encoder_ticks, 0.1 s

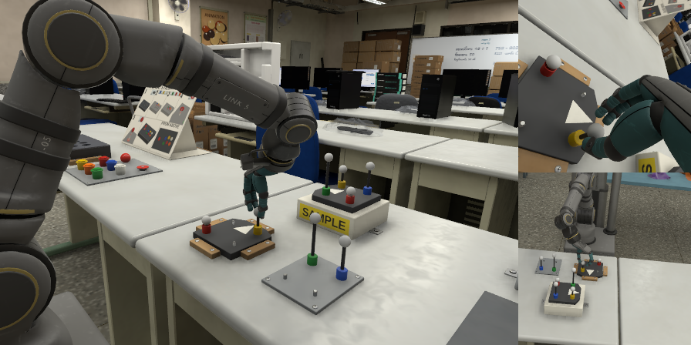R joints 1 16 -11 97 43 68 -101, 480 32 67, 1 -1 -100, 31 95 -1, 27, tips 13 19 105, 17 59 106, 4 59 105. Torso joints 327. Base. Camera 34 -434 326, 67 69 -28, 72 -69 2
2054,2236,1920,3156,2541,2818,904,27,13,19,105,17,59,106,4,59,105,327,0,0,2048

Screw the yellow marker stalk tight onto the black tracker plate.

2085,2393,1972,2929,2450,3091,651,27,13,19,105,17,59,106,4,59,105,327,0,0,2048
